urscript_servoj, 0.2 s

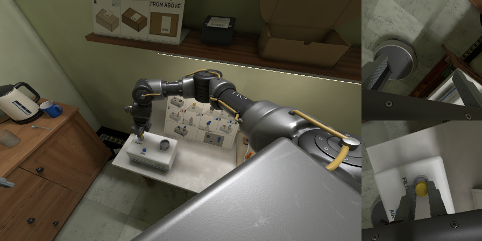R joints 74 17 -87 83 -71 -22 112, 580 -75 145, 21 17 -96, 63 -78 0, 20. L joints 123 53 -123 128 -74 12 -134, 418 354 322, 0 0 -100, 91 -43 0, 110. Torso joints 858. Base. Head -31 50. Camera 116 -39 749, 55 -33 -77, -51 -86 0
servoj([1.2859, 0.2882, -1.5192, 1.4522, -1.2422, -0.3816, 1.9572]) # right
rq_move(208) # right
servoj([2.1396, 0.9217, -2.1416, 2.2279, -1.2837, 0.2020, -2.3418]) # left
rq_move(0) # left
set_torso([0.858])
set_base([0.000, 0.000, 0.0000])
set_head([-0.5397, 0.8742])

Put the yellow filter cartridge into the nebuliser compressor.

servoj([1.2916, 0.2643, -1.5262, 1.4178, -1.2448, -0.3691, 1.9539]) # right
rq_move(227) # right
servoj([2.1382, 0.9220, -2.1418, 2.2277, -1.2826, 0.2009, -2.3420]) # left
set_base([0.000, 0.000, -0.0002])
